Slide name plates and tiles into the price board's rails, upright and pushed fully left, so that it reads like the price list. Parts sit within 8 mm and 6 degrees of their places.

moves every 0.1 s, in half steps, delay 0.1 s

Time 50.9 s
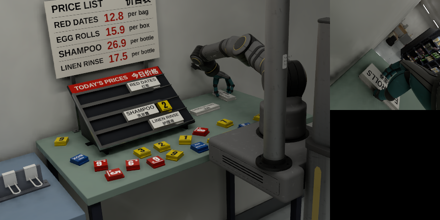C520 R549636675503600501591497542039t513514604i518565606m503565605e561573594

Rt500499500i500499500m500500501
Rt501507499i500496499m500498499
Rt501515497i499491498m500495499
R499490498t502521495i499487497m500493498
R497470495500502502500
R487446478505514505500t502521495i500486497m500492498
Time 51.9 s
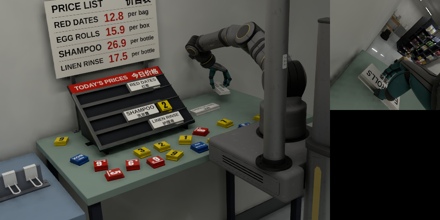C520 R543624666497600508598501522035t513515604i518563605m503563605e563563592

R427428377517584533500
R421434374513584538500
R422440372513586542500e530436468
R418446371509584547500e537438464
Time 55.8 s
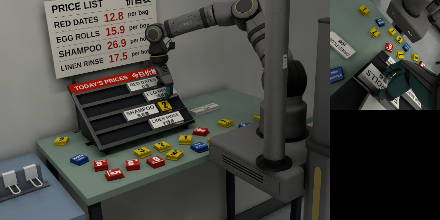C520 R486609607473584546544554428037t514515604i518565606m503565605e558541579

R561472527523500514500t499494500i500505500m500506500
R564472542525500514500i500505500
R557476555521500513500m500503500
R550480559520500511500t500498500m500501500
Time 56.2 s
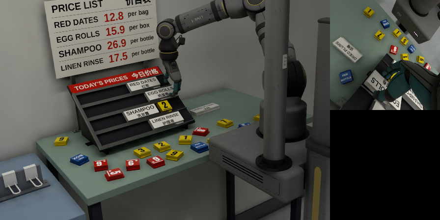C520 R494605611467576556540565435047t513510604i518569606m503570605e568533574

R527494552518500511500
R506506536516500510500
R484512515511500507500
R474508496
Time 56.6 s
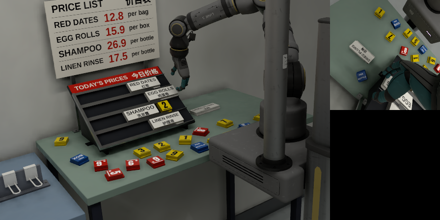C520 R500603619462568563536573442050t513508604i518570606m503570605e573531571

R458502478
R448500467
R448498467
R459500474
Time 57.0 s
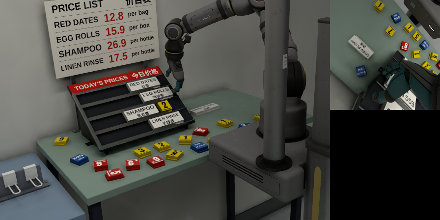C520 R494604618461565565534576445050t513508604i518570606m503570605e570531572

R475500484
R489500493
hold
hold
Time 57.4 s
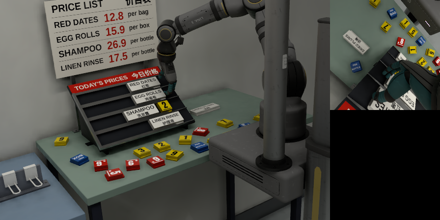C520 R488604614461565565534576445050t513508604i518570606m503570605e566532572

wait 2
R505486495t500498500i500502500m500502500
R509472490
R509446490
R506428493
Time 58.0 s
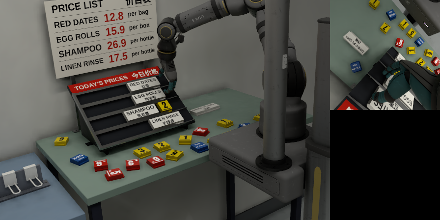C520 R489601613461565565534576445053t513507604i518572606m503572605e567531571

R503422497
R500430498
R500454500
hold
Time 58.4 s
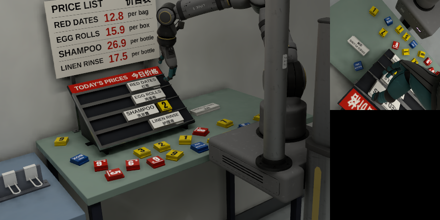C520 R489589612461565565534576445053t513506604i518572606m503572605e568528567

hold
hold
hold
B498503500
R502498500 B493513500
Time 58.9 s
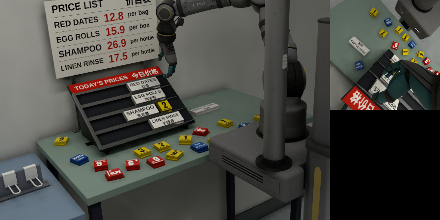C520 R489587612461565565534576445053t513506604i518572606m503572605e568528567

R500498498 B486526500
B480538500
B475546501
B472550501
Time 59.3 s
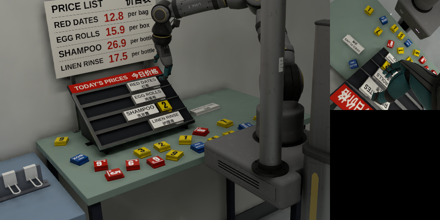C520 R484587603461565565534576444053t513506604i518572606m503572605e563528557

B472550501
B475546500
B480538500
B486527500
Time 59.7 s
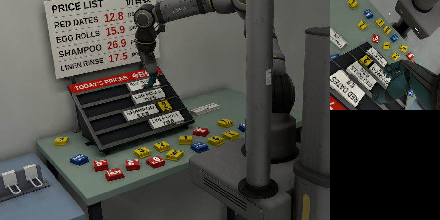C520 R473587583461565565534576445053t513506604i518572606m503572605e551528536

B492514500
hold
hold
hold
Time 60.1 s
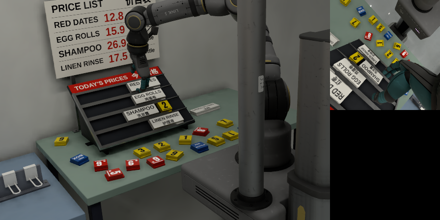C520 R468587573461565565534576445053t513506604i518572606m503572605e547528528

hold
hold
hold
R521506507498492493500
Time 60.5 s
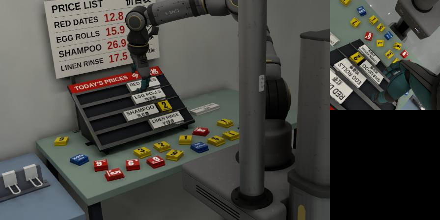C520 R468587574461565565534576445053t513506604i518572606m503572605e547528528

R546512513498482483500
R584522526495466470500
R613532535495454462500
R636540541492444455500
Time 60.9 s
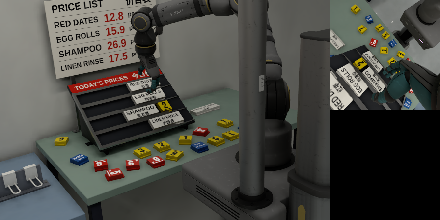C520 R477590576461570559549570449053t513506604i518572606m503572605e550528529

R650544544491438451500
R654546545489436450500
R654548545489434450500
R654550545489432452500
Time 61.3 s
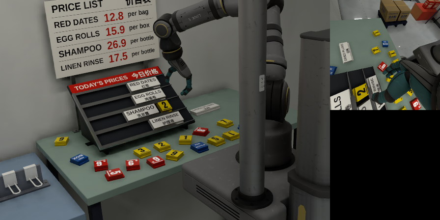C520 R502598583464584541581550470053t513506604i518572606m503572605e559527528

R653550547488430454500
R653552547488430456500
R652554545487430458500e551510492
R650556544488430462500e554512490
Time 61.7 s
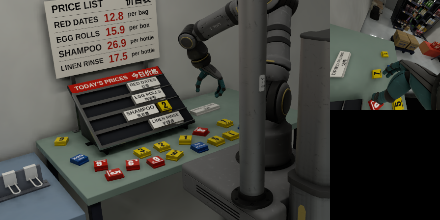C520 R529607591475594522597525505053t513506604i518572606m503572605e567528526

R650558544488430464500e556514491
R648564544489428467500
R644568543489430471500
R629570537490436475500
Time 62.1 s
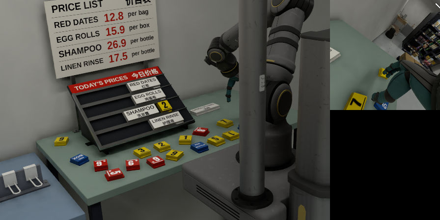C520 R552616597487599509592508539053t513506604i518572606m503572605e576530525

R608570532491446479500
R573564522495462486500
R542554514498476493500e527530515
R519534507e518520511
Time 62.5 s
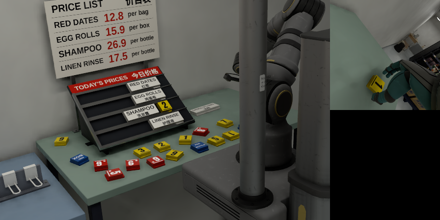C520 R572628602499600500574501567053t513506604i518572606m503572605e584535526

hold
hold
hold
hold
R498512501t500506500i500496500m500495500
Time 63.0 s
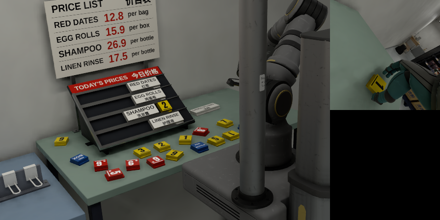C520 R575633603500600500570500571053t513506604i518572606m503572605e586538527

R498522500500500498500
R498524500t500506500i500496500m500495500
R498518500t500505500i500495500m500495500
Rt500504500i500495500m500495500
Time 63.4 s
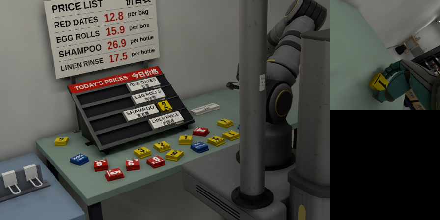C520 R574636603500600500570500571043t513512604i518568606m503567605e586539529

Rt500504500i500495500m500495500
Rt500504500i500494500m500495500
Rt500500501i500499500m500499500
Rt500506499i499496499m500498499
Rt501513498i499494499m500497499
R496488501500498500500t501517496i499491498m500496498
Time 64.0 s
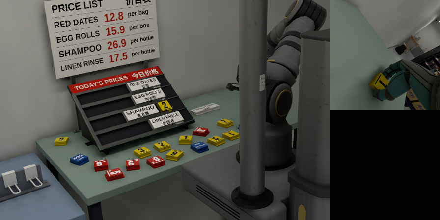C520 R574637603501600500570499571038t513513605i518563606m503563606e587540529

R494468501502494500500t501515497
R482452498505476503500t501515497i500489498m500493498
R465450492509450504500m500493499e499460442
R447456487513426505500e503462435
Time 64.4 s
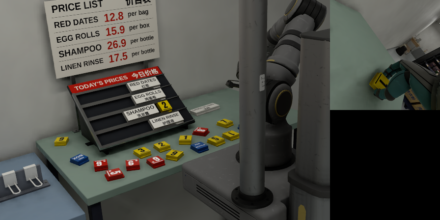C520 R573632603500600501567499574035t513516604i517563605m503563605e586537527

R436464485518410504500e510470434
R432472484522404503500e522484442
R430478481522402501500e541506448
R429480481525400500500e560528457
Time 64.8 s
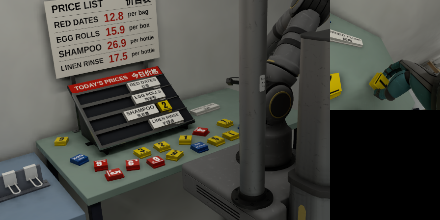C520 R565626601496600509533493594035t513515604i518563605m503563605e587531516

R428482483526400496500e570544467
R430482485528402494500
R429484487531402491500
R431486488531404489500
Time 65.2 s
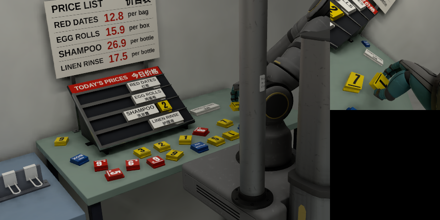C520 R551622598488597520468478592035t513515604i518563605m503563605e597536510

R431488488534404486500
R429490487535406484500
R429492487535408482500
R429494487538408478500
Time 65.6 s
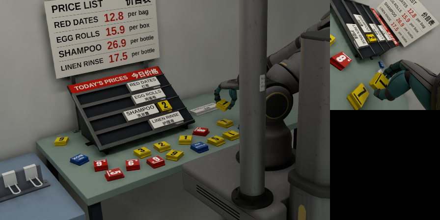C520 R539620596482594530422467554035t513515604i518563605m503563605e603545512

R429496487539410476500
R429498489539412474500
R426502491542414471500e465504561
R430508493540420471500
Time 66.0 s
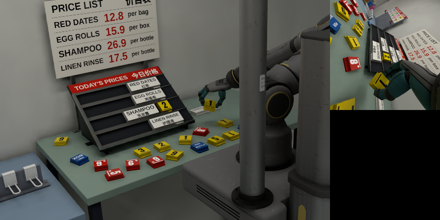C520 R526619594475588540404474498035t513515604i518563605m503563605e603549520

R435516497537430474500
R448520502527448480500
R464522504520466486500
R478518505510482492500
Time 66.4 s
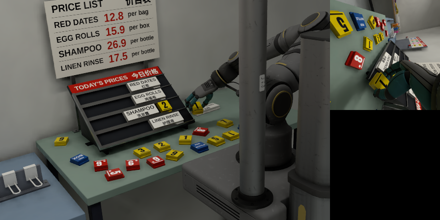C520 R515621593470583547412494454035t513515604i518563605m503563605e596550530

R489510504505492495500t500515497
hold
hold
hold
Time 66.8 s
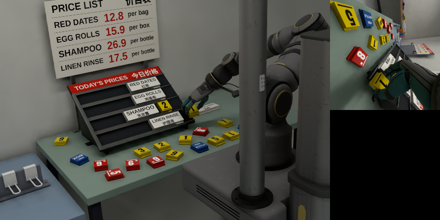C520 R512623594469582548416500446035t513515604i518563605m503563605e593551533

R494512507
R487522511
R482522508500498500500
R478514497
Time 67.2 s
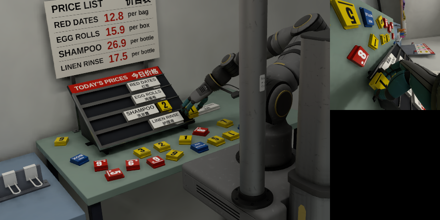C520 R511625595469582549416500446035t512515604i518563605m503563605e593552535

R473508483
R463508475
R456508471498500500500
R450506469497500497500
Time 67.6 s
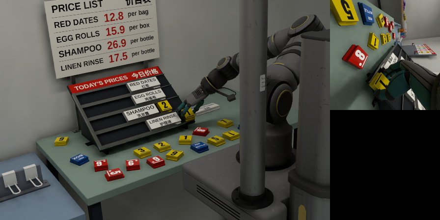C520 R507627593469582548416500446035t512514604i518562605m503562605e591552536

R448504469
R447502471500500500500
R460502478
hold
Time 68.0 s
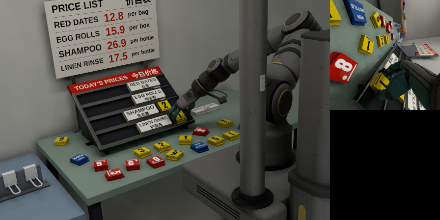C520 R499627587470583548416500446035t512514604i518561605m503562605e587550538

hold
hold
hold
R492504498t501508499i500496499m500498499
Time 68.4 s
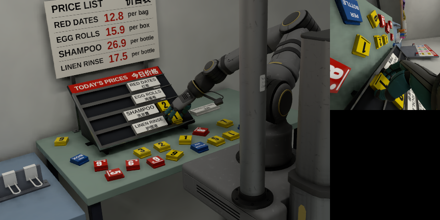C520 R497627586469582548416500446035t512514604i518561605m503562605e586549538

R487502495t500499500i500499500m500499500
R483502492i500501500m500501500
R488498491t500499500i500502500m500502500
R499482485498500500500t500499500i500503500m500503500
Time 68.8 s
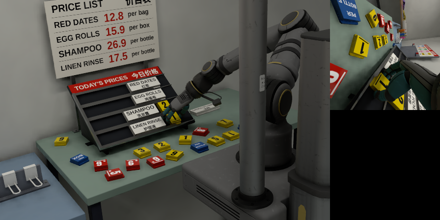C520 R495627585469582548416500446038t512512604i518562605m503562605e585549539

R518466478497500497500t500498500i500503500m500504500
R555462468486500490500t500493500i500509500m500509500
R589468462473500483500t501495500
R618484461462500477500
